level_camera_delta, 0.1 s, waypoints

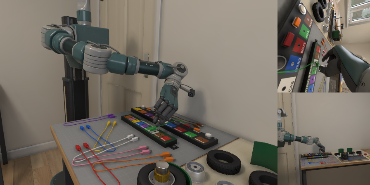R 74 237 597, -59 80 -10, 17 0 -99, 7, tips 15 32 124, 16 63 125, 6 44 75, -10 40 66, -21 39 60. Base. Camera 293, 1 21 98, 100 -3 0

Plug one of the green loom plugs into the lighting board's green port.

R493521500500499499501t500500500i499500500m499500499r500500500l500500500 B500500500
